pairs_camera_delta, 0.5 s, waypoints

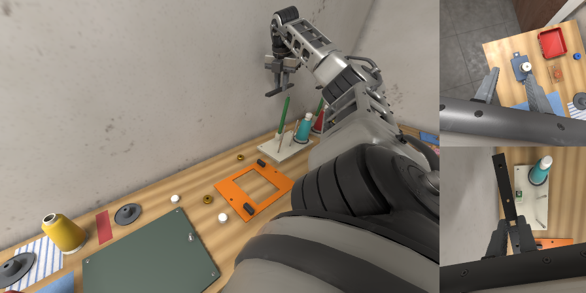R 234 -228 638, 22 62 75, 73 40 -55, 17. L -476 291 6, -47 75 47, -12 -58 80, 42. Base. Head -52 36. Camera 1241, 0 -81 -59

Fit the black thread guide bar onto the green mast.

R: position x=+20 y=-13 z=+22 rotation rx=+0.7 ry=+9.4 rz=+6.0 grip=-17 | L: position x=+0 y=+0 z=+0 | base forward=+0 left=+0 turn_left=+0.0
